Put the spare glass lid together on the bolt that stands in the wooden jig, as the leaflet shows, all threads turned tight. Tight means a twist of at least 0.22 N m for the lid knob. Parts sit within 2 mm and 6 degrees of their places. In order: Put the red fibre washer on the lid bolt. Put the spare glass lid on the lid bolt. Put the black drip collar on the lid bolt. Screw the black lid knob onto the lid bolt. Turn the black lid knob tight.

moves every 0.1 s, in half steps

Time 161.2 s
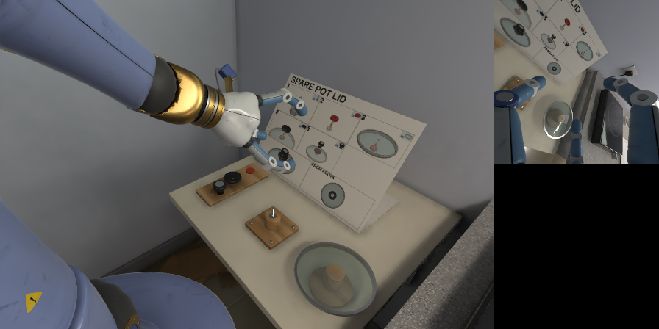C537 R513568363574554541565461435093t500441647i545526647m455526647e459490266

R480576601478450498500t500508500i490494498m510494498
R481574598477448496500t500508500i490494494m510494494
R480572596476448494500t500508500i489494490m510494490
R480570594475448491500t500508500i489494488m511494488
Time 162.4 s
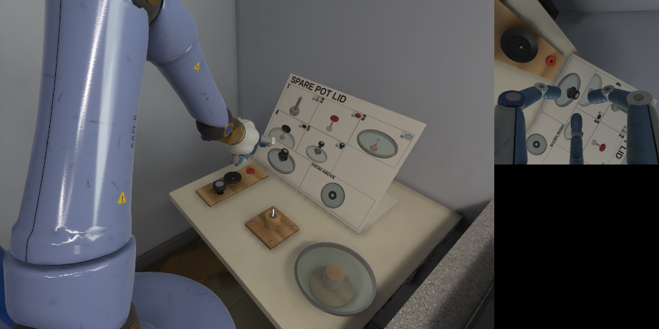C537 R502609419530566569547427549042t500467637i523513632m476513632e467505325

R489526543475444469500t500505495
R494520533468446470500i496498498m504498498
R496514523463450472500t500507497i488494493m512493493
R498510516460452475500t500501500i501501500m499501500
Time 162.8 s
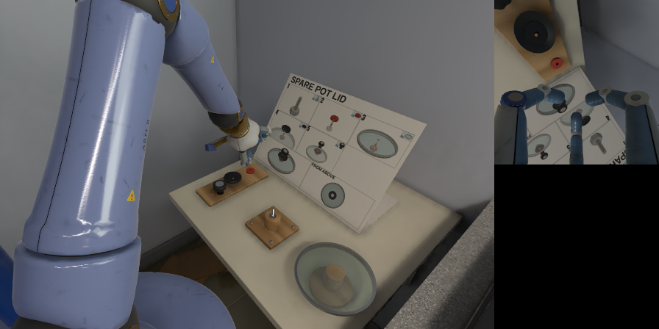C537 R500614425520577561506437577028t500474631i517510629m482510629e469509331

R498510512458452480500
R503510512455454484500
R504512511452454489500
R504514511453454495500
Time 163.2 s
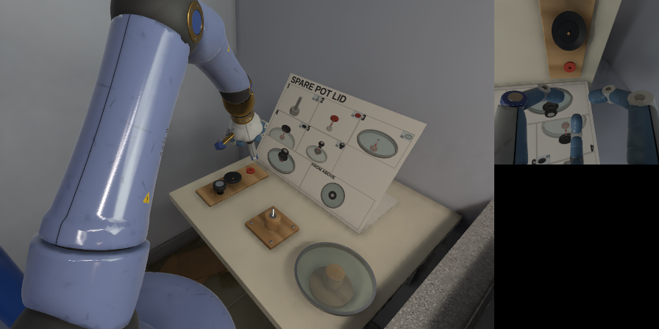C537 R500617427512592538470467590040t500472633i524514632m476514632e474515336

R504516511452456500500
R503518512454460503500
R501520508462468507500
R500520506469476508500
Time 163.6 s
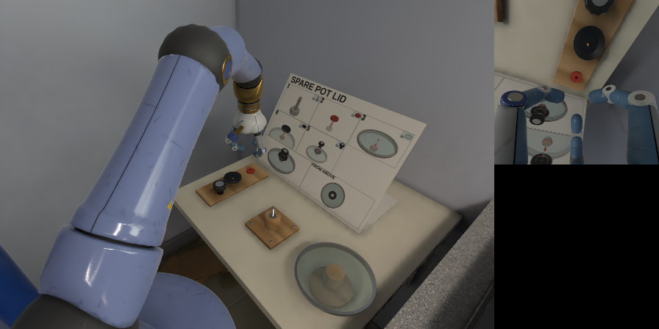C537 R501621428503600509447494584040t500472633i524514632m476514632e481530346

R501524504477484507500
R499528503484492504500
R501524502
R500518500
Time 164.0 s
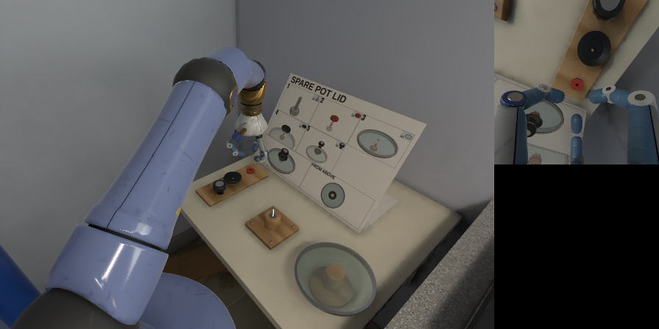C537 R501626428500600500442500582040t500472633i524514632m476514632e483542352

R500510500
hold
R500502500
hold
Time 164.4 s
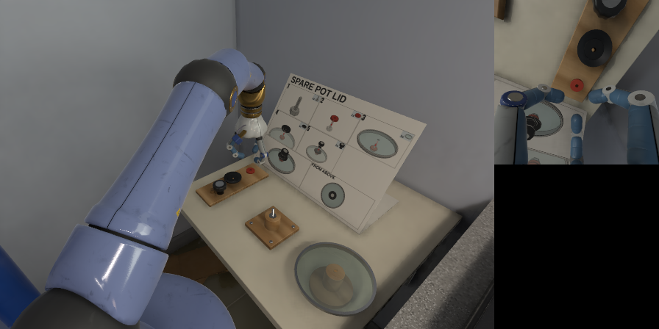C537 R501627428500600500442500582040t500472633i524514632m476514632e483543352

hold
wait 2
R499510498
R499522496
R499536498
